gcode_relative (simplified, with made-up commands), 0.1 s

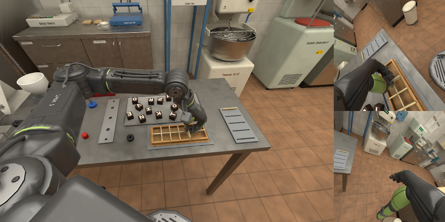R 391 -413 348, 0 0 -100, 100 0 0, 96, tips 15 -12 123, 21 106 124, 4 106 125, -13 107 122, -28 104 102. L 421 101 39, -9 21 -97, -51 83 22, 0, tips 14 -39 124, 24 -54 125, 6 -54 126, -10 -43 56, -22 -42 51. Base. Head 27 47. Camera 94 34 484, 61 31 -73, 45 -89 0

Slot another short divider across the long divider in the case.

T2 G91 G1 X1.0 Y-0.4 Z0.1 A-0.2 B0.5 C0.0 S0.0
